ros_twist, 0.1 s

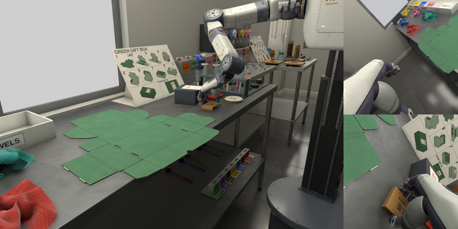R 434 -381 23, -27 -8 -96, 27 -96 0, 50, tips 16 14 125, 21 80 125, 4 79 126, -12 75 121, -28 75 109. L 500 -52 401, 0 0 -100, -100 0 0, 96, tips 15 12 123, 21 -106 124, 4 -106 125, -13 -107 122, -28 -104 102. Base. Camera 1297 255 348, -66 -68 -33, -71 70 -2

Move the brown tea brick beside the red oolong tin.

right_twist: {linear: {x: -0.181, y: 0.003, z: 0.087}, angular: {x: 0.00, y: 0.00, z: 0.00}}
right_gripper: {position: 0.036}
right_thumb: {thumb_x: 0.000, thumb_y: 0.012, thumb_z: -0.007}
right_index: {index_x: 0.000, index_y: 0.000, index_z: 0.000}
right_middle: {middle_x: 0.000, middle_y: 0.000, middle_z: 0.000}
right_ring: {ring_x: 0.000, ring_y: 0.000, ring_z: 0.000}
right_little: {little_x: 0.000, little_y: 0.000, little_z: 0.000}
left_twist: {linear: {x: 0.000, y: 0.000, z: 0.000}, angular: {x: 0.00, y: 0.00, z: 0.00}}
left_gripper: {position: 0.096}
left_thumb: {thumb_x: 0.000, thumb_y: 0.000, thumb_z: 0.000}
left_index: {index_x: 0.000, index_y: 0.000, index_z: 0.000}
left_middle: {middle_x: 0.000, middle_y: 0.000, middle_z: 0.000}
left_ring: {ring_x: 0.000, ring_y: 0.000, ring_z: 0.000}
left_little: {little_x: 0.000, little_y: 0.000, little_z: 0.000}
cmd_vel: {linear: {x: 0.000, y: 0.000}, angular: {z: 0.00}}
